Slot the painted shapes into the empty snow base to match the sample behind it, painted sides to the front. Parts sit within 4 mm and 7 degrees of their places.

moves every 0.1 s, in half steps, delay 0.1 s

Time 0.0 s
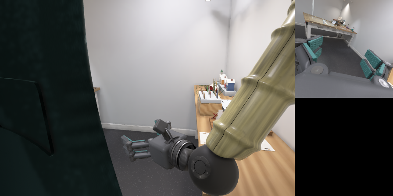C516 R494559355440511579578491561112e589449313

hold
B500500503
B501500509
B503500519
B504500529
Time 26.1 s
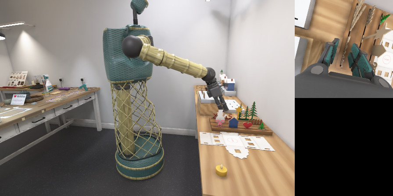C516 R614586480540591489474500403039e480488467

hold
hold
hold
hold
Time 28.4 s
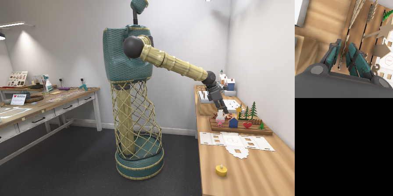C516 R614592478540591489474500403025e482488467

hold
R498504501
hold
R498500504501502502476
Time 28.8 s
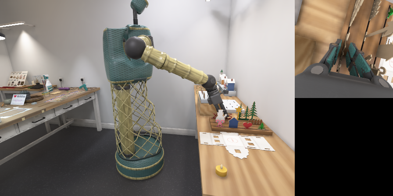C516 R614596477541591489474500403025e484489466

hold
R499498506500500500500
hold
hold
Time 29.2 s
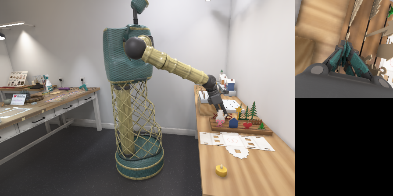C516 R614597477540591489474500404002e484489466

hold
hold
hold
hold
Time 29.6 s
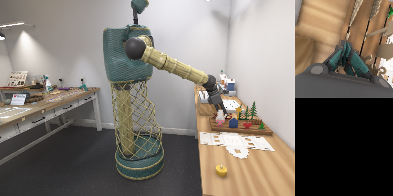C516 R614596477540591489474500404002e483489467

hold
hold
hold
R498488504
R501474504
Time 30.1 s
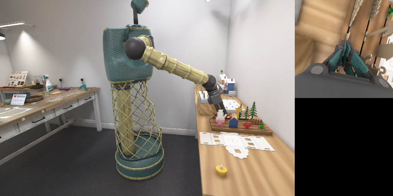C516 R614596477540591489474500404002e483489467

R505456504500504500500
R514438505500508500500
R520420510500512500500
R525408516500516500500
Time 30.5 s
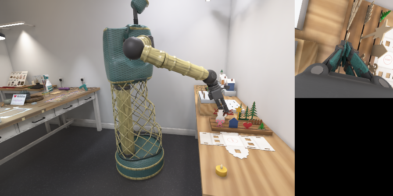C516 R615587477540591488471500404002e481488467

R530410530500522500500
R534418542500526500500
R539428556498530501500
R542438563498534501500
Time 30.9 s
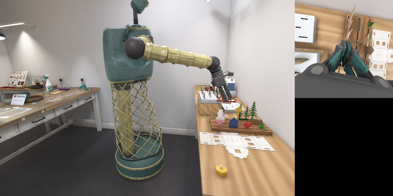C516 R621568483538591482457501410002e484488466

R545448566500536500500
R544458569500538500500
R544474569500538500500
R543488568500538500500
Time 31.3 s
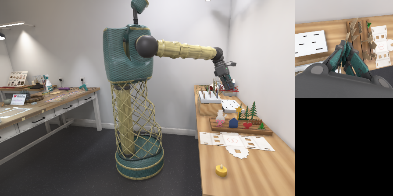C516 R630555497532591473434500425002e502487466

R542500569500538500500
R537510570500538500500
R531516572500538500500
R528518574501538502500
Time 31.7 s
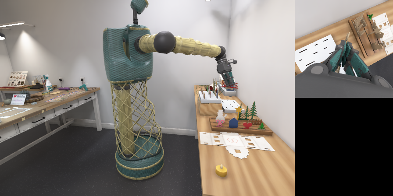C516 R639554512523591464415500447002e526483469

R524520575501536502500
R521524577500536500500
R519532576500538500500
R518540574500536500500
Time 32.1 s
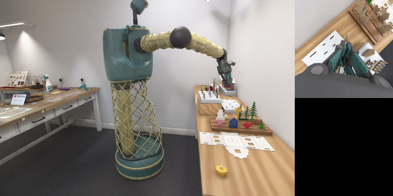C516 R644558529511590459404499472002e548478476

R518554571500534500500
R517564570502534499500e590502553
R514574569503532500500e586510555
R513578568503530500500
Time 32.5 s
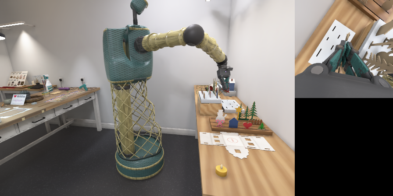C516 R648570544500590457400500499002e569476487

R513572560502528499500
R512562549500522500500
R508542534500516500500
R504526522502510499500e519514518
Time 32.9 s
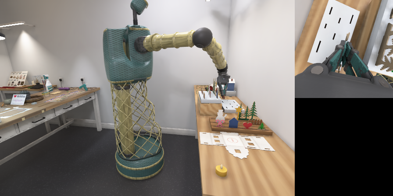C516 R650586557491590458402499519002e585479500

R500510510e502514503
Re500502500
R498498501
hold
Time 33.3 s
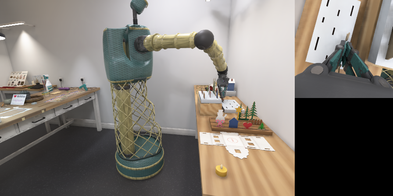C516 R651589560489591459403499524002e588481502

hold
hold
R499498498
R500498497
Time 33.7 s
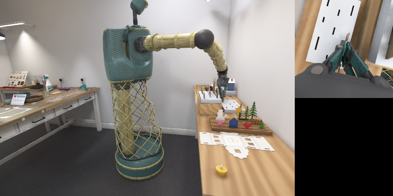C516 R651589560489591459403499524002e588481502

hold
hold
hold
R498498501
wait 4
R502506499
R502514496
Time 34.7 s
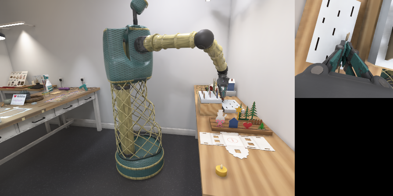C516 R651589559489591459403499524002e588481502

R500518497
R500518500
R498514501
R498514501
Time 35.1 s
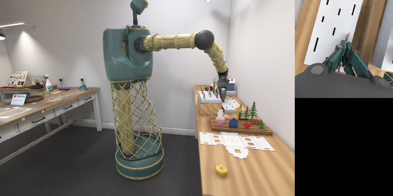C516 R652593559489591459403499524003e588482503

hold
hold
R498500501500502500500
hold
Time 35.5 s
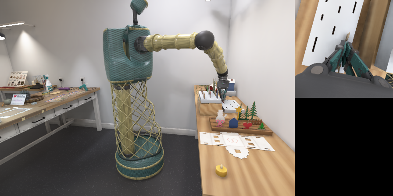C516 R651594559489591459403499524002e589482503

R500498500500500500510
hold
hold
hold
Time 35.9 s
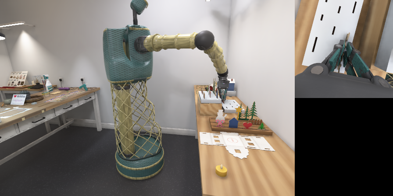C516 R652594558489591459403499524016e589482503

R500498503
R498490501
R499478498
R499462488500496500500
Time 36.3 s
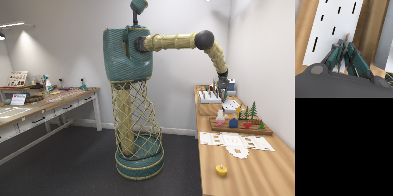C516 R651593558489591459403499524016e589482503

R498450477500490500500
R496444458499484498500
R497444440499478498500
R497452422497472500500
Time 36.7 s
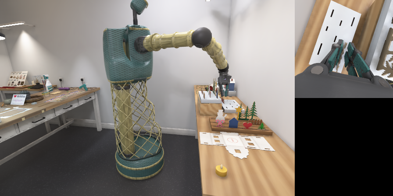C516 R651581549495591458401500513016e579478494

R495464411497466500500
R496472405497464500500
R497474402497464500500
R497478402496464498500
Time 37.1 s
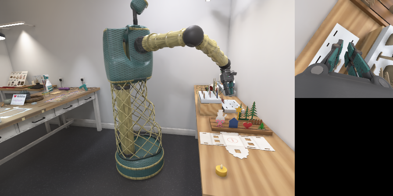C516 R651575532504590457401500490016e566477485

R497478402498464497500
R497478402498464497500
R497476402496462498500
R497476402496462498500e410510467
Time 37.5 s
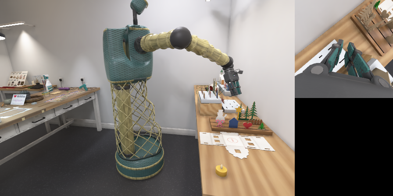C516 R651571510517590459407501463016e546480475

R497476402497464500522
R495476404497464500500
R495476406498462497500
R495476406498462497500
